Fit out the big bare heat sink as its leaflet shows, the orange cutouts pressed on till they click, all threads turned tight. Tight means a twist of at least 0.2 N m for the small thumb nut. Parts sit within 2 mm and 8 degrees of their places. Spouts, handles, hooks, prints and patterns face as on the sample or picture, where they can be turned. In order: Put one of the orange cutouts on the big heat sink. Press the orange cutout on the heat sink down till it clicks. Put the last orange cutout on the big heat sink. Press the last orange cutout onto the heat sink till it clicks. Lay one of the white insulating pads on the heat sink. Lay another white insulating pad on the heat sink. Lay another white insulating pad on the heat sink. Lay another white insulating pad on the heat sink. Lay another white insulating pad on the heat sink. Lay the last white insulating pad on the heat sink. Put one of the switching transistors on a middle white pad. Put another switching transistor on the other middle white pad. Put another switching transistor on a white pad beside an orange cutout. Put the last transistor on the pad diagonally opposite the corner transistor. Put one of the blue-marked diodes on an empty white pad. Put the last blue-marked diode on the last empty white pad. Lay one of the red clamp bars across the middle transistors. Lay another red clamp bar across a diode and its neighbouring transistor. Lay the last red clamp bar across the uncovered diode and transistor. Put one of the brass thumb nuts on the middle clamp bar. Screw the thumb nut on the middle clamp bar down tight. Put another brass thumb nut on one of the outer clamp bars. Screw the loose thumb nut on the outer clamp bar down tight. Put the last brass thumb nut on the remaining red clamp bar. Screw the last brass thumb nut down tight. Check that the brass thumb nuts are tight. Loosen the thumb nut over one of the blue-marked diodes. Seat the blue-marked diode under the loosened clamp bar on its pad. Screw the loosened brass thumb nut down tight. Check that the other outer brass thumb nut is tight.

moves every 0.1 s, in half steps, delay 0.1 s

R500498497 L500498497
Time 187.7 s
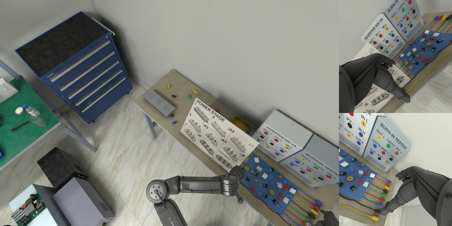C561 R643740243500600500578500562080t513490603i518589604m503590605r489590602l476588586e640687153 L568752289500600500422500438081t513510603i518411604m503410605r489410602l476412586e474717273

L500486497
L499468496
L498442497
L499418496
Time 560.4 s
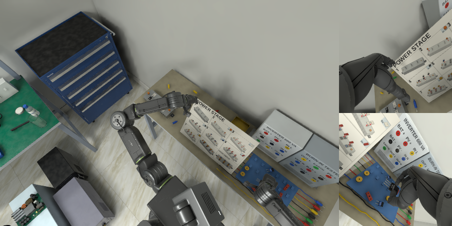C561 R601755284509599492566500575008t515524591i515553591m505538554r492535549l482534545e612697201 L516724379500600500428500430081t513510603i518411604m503410605r489410602l476412586e428707355

B499522498
B499527496
B498532496
B497537495
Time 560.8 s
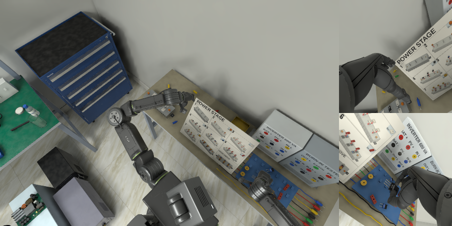C561 R595755288509599492567500574008t515524591i515553591m505538554r492535549l482534545e606697206 L511724384500600500428500431081t513510603i518411604m503410605r489410602l476412586e423707361

B497543495
B497547494
B497551494
B497555493
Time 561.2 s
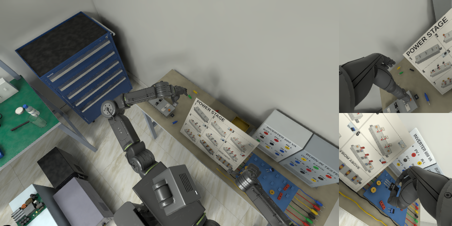C561 R584755298509599492568500573008t515524591i515553591m505538554r492535549l482534545e593697216 L500724395500600500427500432081t513510603i518411604m503410605r489410602l476412586e412707373

B497559492
B497562492
B496565492
B496568492
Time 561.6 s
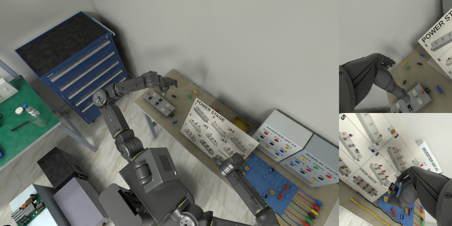C561 R568755312508599492570500572008t515524591i515553591m505538554r492535549l482534545e575697229 L486724411500600500425500434081t513510603i518411604m503410605r489410602l476412586e398707391

B496570491
B496572491
B496574491
B496575491
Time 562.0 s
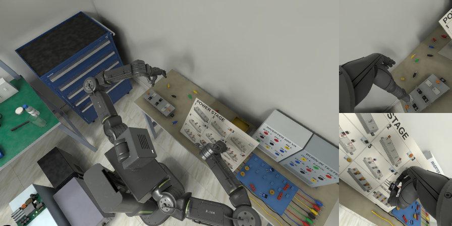C561 R551755328508599491571500570008t515524591i515553591m505538554r492535549l482534545e554697247 L472724428500600500424500435081t513510603i518411604m503410605r489410602l476412586e381707413

B496575490
B495575490
B495576490
B496575491
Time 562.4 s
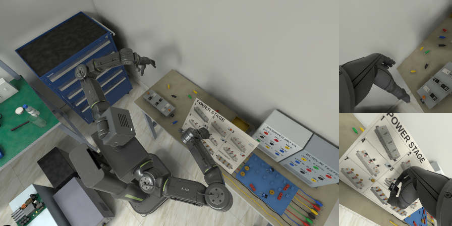C561 R528755349508599491573500568008t515524591i515553591m505538554r492535549l482534545e531697266 L452724453500600499422500438081t513510603i518411604m503410605r489410602l476412586e363707437

B496574491
B496572491
B496570491
B497568491
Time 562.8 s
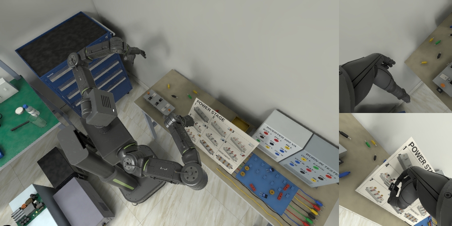C561 R509755369508599491575500566008t515524591i515553591m505538554r492535549l482534545e510697286 L435724474500600499420500440081t513510603i518411604m503410605r489410602l476412586e346707461

B496565492
B496562492
B496558493
B497555493
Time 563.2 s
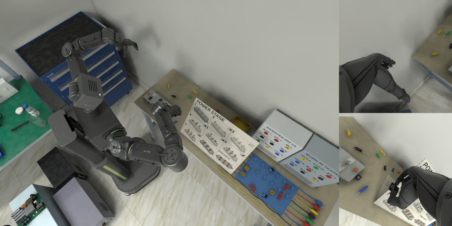C561 R492755387508599491577500564008t515524591i515553591m505538554r492535549l482534545e491697304 L421724494500600499419500442081t513510603i518411604m503410605r489410602l476412586e331707482

B497551494
B498547494
B498542495
B498537495
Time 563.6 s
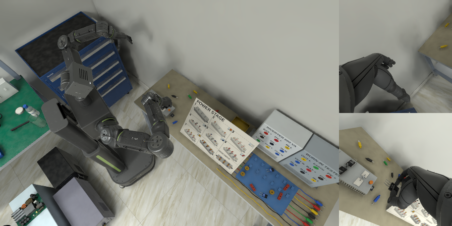C561 R479755402507599490578500563008t515524591i515553591m505538554r492535549l482534545e477697318 L410724510500600499418500443081t513510603i518411604m503410605r489410602l476412586e320707500

B498532496
B498527496
B498521497
B499515498
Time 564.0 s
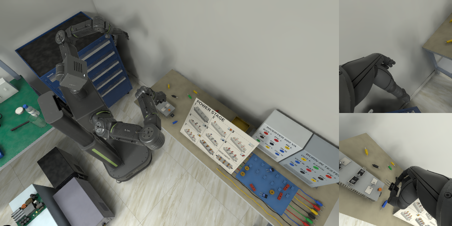C561 R472755410507599490578500562008t515524591i515553591m505538554r492535549l482534545e468697327 L404724519500600499417500444081t513510603i518411604m503410605r489410602l476412586e313706511

B500510499
hold
hold
hold
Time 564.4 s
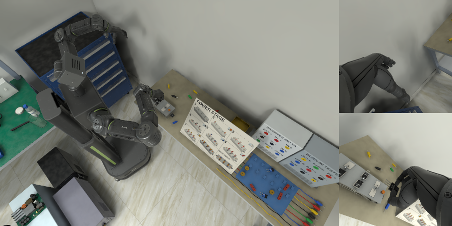C561 R468755414507599490579500562008t515524591i515553591m505538554r492535549l482534545e465697331 L401724523500600499417500444081t513510603i518411604m503410605r489410602l476412586e311706515

hold
hold
hold
hold
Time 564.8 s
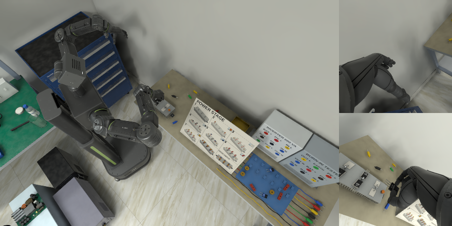C561 R469755414507599491579500562008t515524591i515553591m505538554r492535549l482534545e465697331 L402724523500600500417500444081t513510603i518411604m503410605r489410602l476412586e311707515

hold
R505512503500520500500e503478530
R510528509499542502500e504458563
R515540514499562502500e500436597
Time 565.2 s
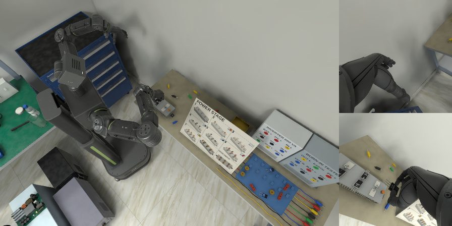C561 R469756414507599490580500560008t515524591i515553591m505538554r492535549l482534545e465696332 L402724523500600500417500444081t513510603i518411604m503410605r489410602l476412586e311707515

R518544517499570502500e493430614
R521546516500574500500e490440619
R521546514500574500500e485454620
R521548514501574502500e484468618
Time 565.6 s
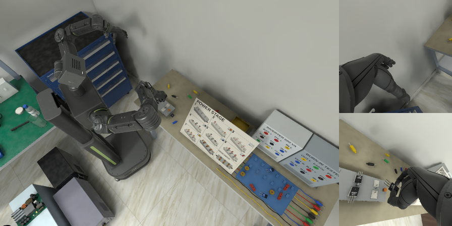C561 R472763417501599488597502526008t515524591i515553591m505538554r492535549l482534545e464685349 L402724523500600500417500444081t513510603i518411604m503410605r489410602l476412586e311706515

R521546514501574502500e486484610
R521546514501576502500e493504599
R519548513502574501500e490512595
R517548513502574501500e495526583
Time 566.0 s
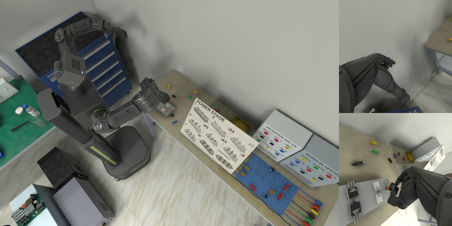C561 R475770419495599489599503488008t515524591i515553591m505538554r492535549l482534545e462682368 L401724523500600500417500444081t513510603i518411604m503410605r489410602l476412586e311706515

R517548513502572501500e502536571
R514550508502572501500e507544560
R511554505502564501500e507546553
R508554502502544501500e506542541
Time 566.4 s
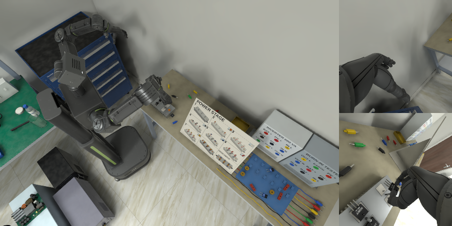C561 R478780422490599494581504442008t515524591i515553591m505538554r492535549l482534545e462687380 L401724523500600500417500444081t513510603i518411604m503410605r489410602l476412586e311707515

R504546501
R501530498
R499514498
hold
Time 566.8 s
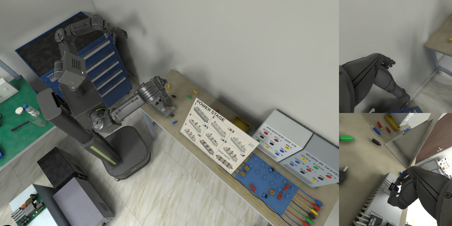C561 R479788423489599496569505427008t515524591i515553591m505538554r492535549l482534545e463693386 L401724523500600499417500444081t513510603i518411604m503410605r489410602l476412586e311707515

hold
hold
R501502498499498498500
R500502500497498497500
R499504498495498497500t501504498i500496499r499501499l500500499
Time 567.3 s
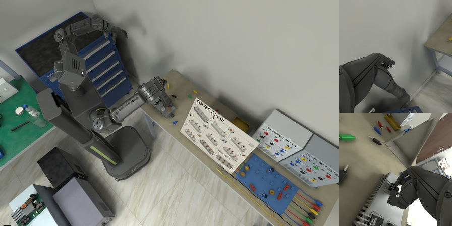C561 R479789423490599496569504428008t515524591i515553591m505538554r492535549l482534545e463693386 L401724523500600499417500444081t513510603i518411604m503410605r489410602l476412586e311707515

R499504498
R499506498
R501506498
hold
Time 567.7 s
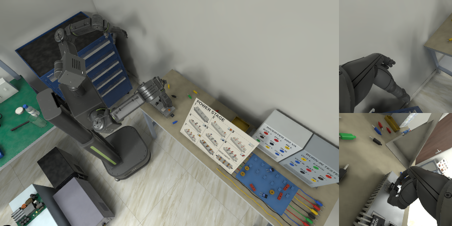C561 R479790423491599494570502428008t516524590i515553592m505538554r491535548l482534544e463694388 L401724523500600499417500444081t513510603i518411604m503410605r489410602l476412586e311707515

hold
hold
R499502498502494501500
R499506498502490501500
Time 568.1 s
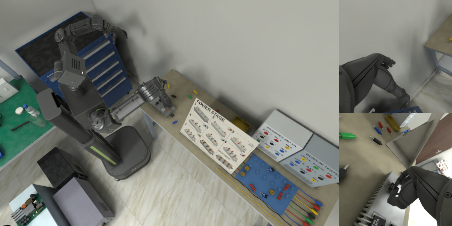C561 R479790423491599494570502428008t516524590i515553592m505538554r491535548l482534544e463694388 L401724523500600499417500444081t513510603i518411604m503410605r489410602l476412586e311707515

R499508498
R499508498
hold
Rt500503499
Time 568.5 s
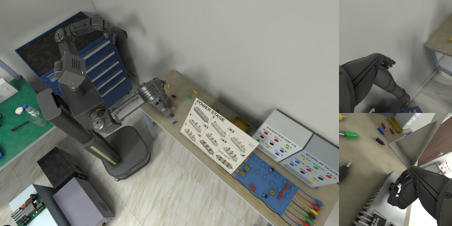C561 R479792423491599494573503431008t516524590i515553592m505538554r491535548l482534544e463695388 L401724523500600499417500444081t513510603i518411604m503410605r489410602l476412586e311707515

Rt500501500i500499500
Rt500499500i500501500
Rt500498500
Rt500497500i500502500
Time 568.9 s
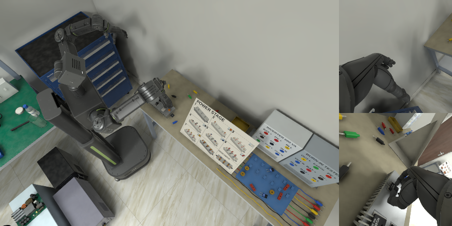C561 R479792423491599494573503431009t516524590i515554592m505538554r491535548l482534544e463695388 L401724523500600499417500444081t513510603i518411604m503410605r489410602l476412586e311707515

Rt500497500i500503500
Ri499504500m500500501r500500501l500500501
Rt499499500m500499504r500499504l500499503
Rm500500505
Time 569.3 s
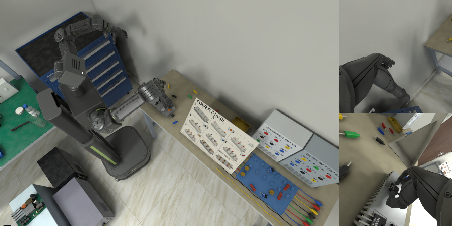C561 R479792423491599494573503431014t516521590i514557592m505538555r491535549l481534544e463695388 L401724523500600499417500444081t513510603i518411604m503410605r489410602l476412586e311707515

R499492496m500500505r500500502
R499484498m500500504r500500502l501500501
R499470498t499500500l501500501
R499456498
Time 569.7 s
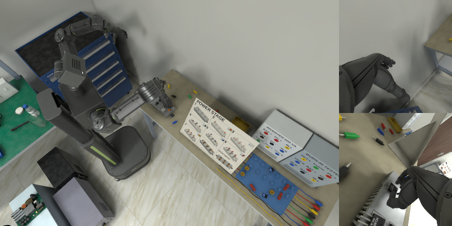C561 R479790423491599494573503431014t515521590i514558592m505537561r491535552l482533547e463694388 L401724523500600499417500444081t513510603i518411604m503410605r489410602l476412586e311707515

R497446495m500500501r500500502l500500501
R494444492l500500501e486460484
R483452485l500500501e480456491
R471464478r500500501l500500501e477456492
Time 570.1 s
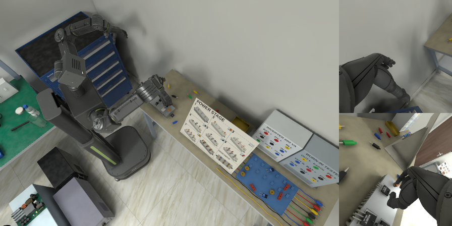C561 R478782423491599495573503431014t514521590i514558592m505537562r491534554l482533548e462689385 L401724523500600499417500444081t513510603i518411604m503410605r489410602l476412586e311707515

R456476470l500500501e474458497
R446488461r500499501
R432496451l501500501
R423500445
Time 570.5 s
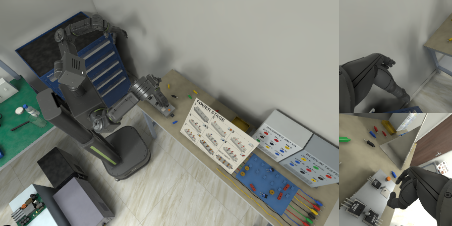C561 R471778418491599495573503432014t514521590i514558592m505537562r491534555l482533549e457681383 L401724523500600499417500444081t513510603i518411604m503410605r489410602l476412586e311707515

R427500448
R439500455
R464498472
R483500485
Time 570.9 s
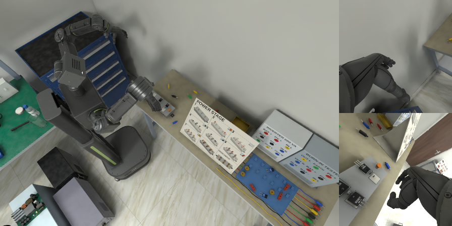C561 R461778411491599495573503432014t514521590i514558592m505537562r491534556l482533550e455677381 L401724523500600499417500444081t513510603i518411604m503410605r489410602l476412586e311707515

hold
R499500498
hold
hold
B500497500
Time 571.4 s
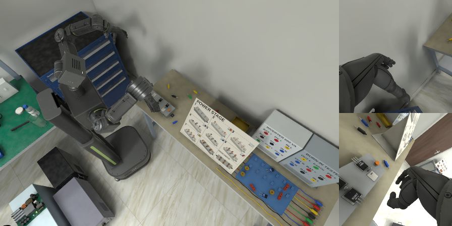C561 R458778409491599494573503431014t514521590i514558592m505537562r491534556l482533550e455677380 L401724523500600499417500444081t513510603i518411604m503410605r489410602l476412586e311707515

B500492501
B501486502
B502479504
B502473504
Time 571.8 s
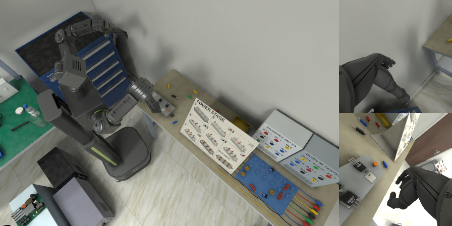C561 R460778407491599494573503432014t514521590i514558592m505537562r491534556l482533550e457677378 L403724521500600499417500444081t513510603i518411604m503410605r489410602l476412586e312706513

B502467505
B502463505
B503457507
B503452507
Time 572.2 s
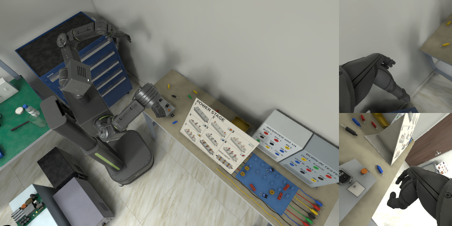C561 R469778397491599494574503433014t514521590i514558592m505537562r491534556l482533550e465677370 L410724510500600499418500443081t513510603i518411604m503410605r489410602l476412586e319706502

B504447508
B504443509
B504439510
B504435510
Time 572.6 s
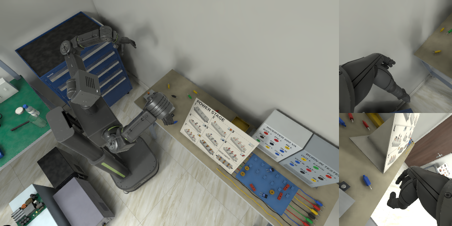C561 R482778383491599494576503435014t514521590i514558592m505537562r491534556l482533550e478677356 L420724494500600499419500441081t513510603i518411604m503410605r489410602l476412586e329706485

B504431510
B505428511
B505426511
B505425511
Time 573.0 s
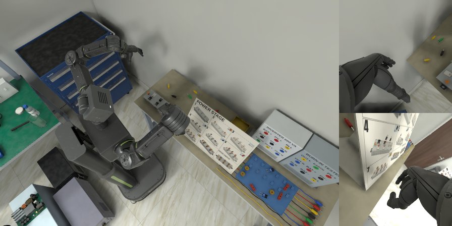C561 R500778364491599494578503437014t514521590i514558592m505537562r491534556l482533550e496677337 L435724474500600499421500439081t513510603i518411604m503410605r489410602l476412586e343706462

B505423512
B506422512
B506421512
B505421512
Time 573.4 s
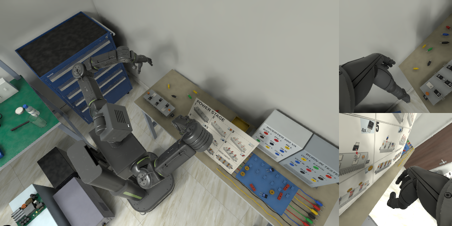C561 R520778344492599493580503440014t514521590i514558592m505537562r491534556l482533550e517677318 L451724451500600499423500436081t513510603i518411604m503410605r489410602l476412586e360707437

B505422512
B505423512
B506424511
B505425511
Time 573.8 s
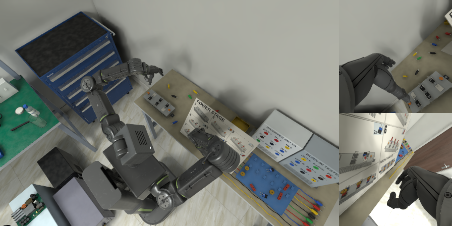C561 R541778324492599493582503442014t514521590i514558592m505537562r491534556l482533550e539677298 L469724429500600500425500433081t513510603i518411604m503410605r489410602l476412586e378707412

B505428511
B505431511
B505434510
B504438509
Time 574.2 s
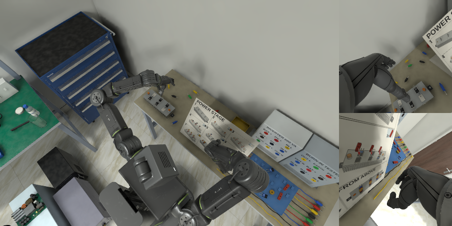C561 R562778307492599493583503445014t514521590i514558592m505537562r491534556l482533550e561677280 L486724410500600500428500431081t513510603i518411604m503410605r489410602l476412586e396707389

B503442509
B503446509
B503450508
B503456507
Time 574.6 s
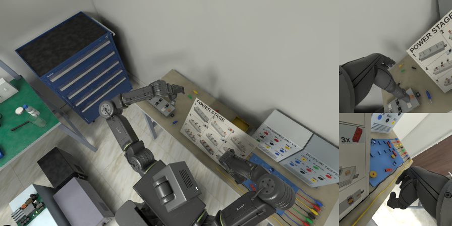C561 R578778294492599493585503447014t514521590i514558592m505537562r491534556l482533550e578677266 L500724394500600500429500429081t513510603i518411604m503410605r489410602l476412586e411707371

B503461506
B503467505
B502472504
B501478503
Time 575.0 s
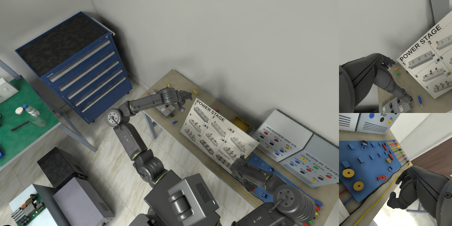C561 R588778286492599493585503448014t514521590i514558592m505537562r491534556l482533550e591677257 L509724386500600500430500428081t513510603i518411604m503410605r489410602l476412586e422707359

B501484502
B501490501
hold
hold
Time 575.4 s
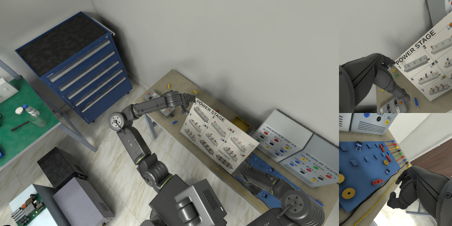C561 R593778282492599493586503449014t514521590i514558592m505537562r491534556l482533550e596677253 L513724381500600500431500428081t513510603i518411604m503410605r489410602l476412586e426707354

hold
hold
hold
hold
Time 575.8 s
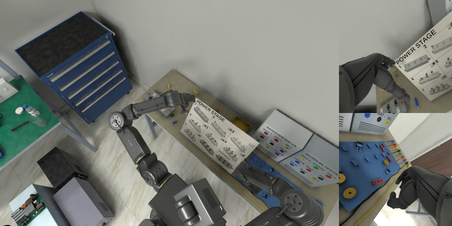C561 R593778282492599492586503449014t514521590i514558592m505537562r491534556l482533550e596677253 L513724381500600499431500428081t513510603i518411604m503410605r489410602l476412586e426707354

R513508491500476500500t500498500i500502499
R526514489500452500500
R538522483498430499500e538518461
R541524481498424499500e563536438
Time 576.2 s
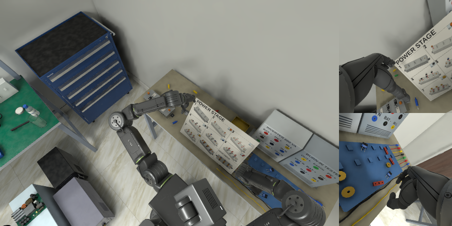C561 R596780281494599491593503463017t514519590i514560591m505537562r491534556l482533550e597677252 L513724381500600499431500428081t513510603i518411604m503410605r489410602l476412586e426707354

R544526480501420498500e582558414
R544526480501420498500e586572393
R544526480501418498500e580584374
R542524479501420498500e568594357
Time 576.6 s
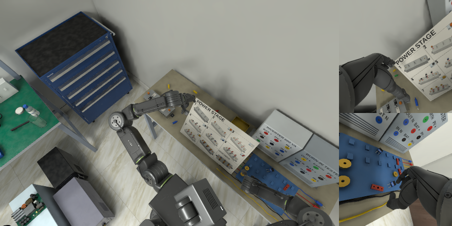C561 R603784278499599488600502509017t514519590i514560591m505537562r491534556l482533550e609685240 L513724381500600499431500428081t513510603i518411604m503410605r489410602l476412586e426707354

R544524480502420496500e553598343
R545526478502420496500e532600335
R545526478502418496500e510596335
R545526478502420496500e491592341
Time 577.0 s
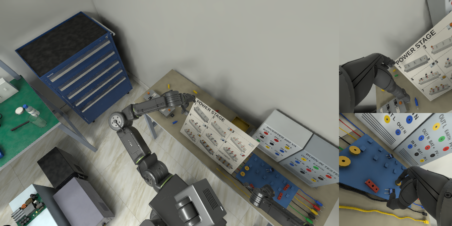C561 R611788275505599489584502554017t514519590i514560591m505537562r491534556l482533550e618700215 L513724381500600499431500428081t513510603i518411604m503410605r489410602l476412586e426707354

R542524479502424496500e479576361
R539522481503432499500e472564392
R525514486503452499500
hold
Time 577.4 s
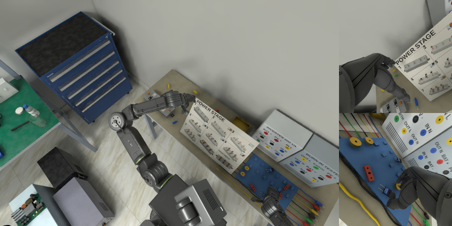C561 R618792272510599493554501584017t514519590i514560591m505537562r491534556l482533550e616714191 L513724381500600499431500428081t513510603i518411604m503410605r489410602l476412586e426707354

R504500497
hold
hold
R498508499
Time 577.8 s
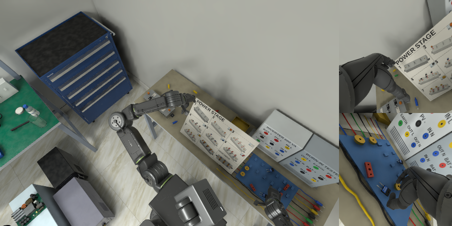C561 R619793272511599494548500588017t514519590i514560591m505537562r491534556l482533550e614716186 L513724381500600499431500428081t513510603i518411604m503410605r489410602l476412586e426707354

R498518499
R498528499e506516510
R496532498e505522507
R498530499e504526509
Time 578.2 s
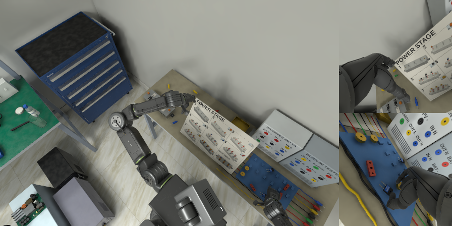C561 R619795272511599494548500588017t514519590i514560591m505537562r491534556l482533550e615717188 L513724381500600500431500428081t513510603i518411604m503410605r489410602l476412586e426707354

R498526499e504518509
R498520499e504516506
R499514497500500500500t500502500i500498500e501516503
R499508497t500505500i500495500e500512500
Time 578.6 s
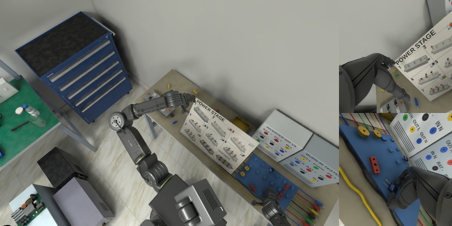C561 R619801272511599494548500588017t514519590i514560591m505537562r491534556l482533550e616721189 L513724381500600500431500428081t513510603i518411604m503410605r489410602l476412586e426707354

Re500504504
Ri500496500
Ri500496501
Rt500501500i500496501
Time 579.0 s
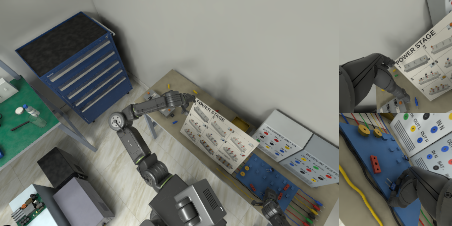C561 R619801272511599494548500587010t514523590i515555591m505537562r491534556l482533550e616722188 L513724381500600499431500428081t513510603i518411604m503410605r489410602l476412586e426707354

Rt501502500i501496500
Rt500500499i500499500
Rt500503499i500498499m500500498r500500498l500500498
Rm500500497
Rt501504499i501496499r500500497
Rm500500497l501500498
